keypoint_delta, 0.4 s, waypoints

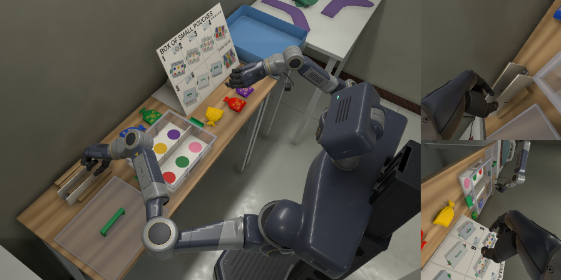R 159 893 968, -64 57 51, -62 0 -78, 25, tips 15 19 124, 15 74 125, 6 44 74, -10 40 66, -22 39 60. L -307 1009 615, -37 86 -35, 84 14 -53, 5, tips 15 -32 125, 16 -62 126, 6 -44 75, -10 -40 66, -22 -39 60. Base. Camera 1086, 7 79 60, 100 -9 0

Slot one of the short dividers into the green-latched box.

R500500500497500496503500503t500500500i500500500m500500500l500500500 L498522500505501498497500503t501500500i501500500m500500500r500500499l500500500 B500500500
